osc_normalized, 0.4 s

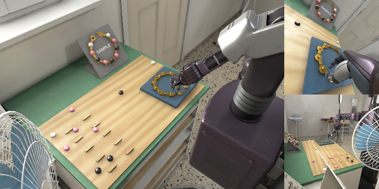R 385 -300 60, 1 -1 -100, 85 -53 1, 6, tips 14 26 104, 14 52 105, 6 37 53, -8 35 47, -18 35 43. Base. Camera 18 370 793, 45 -54 -71, -77 -64 0

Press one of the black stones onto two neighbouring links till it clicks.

[0.002, 0.491, 0.009, -0.001, 0.009, 0.344, 0.51, -0.003, -0.033, 0.002, -0.003, 0.033, 0.002, -0.006, -0.001, 0.042, 0.001, -0.009, 0.037, 0.002, -0.007, 0.030, 0.000, 0.000, 0.000]
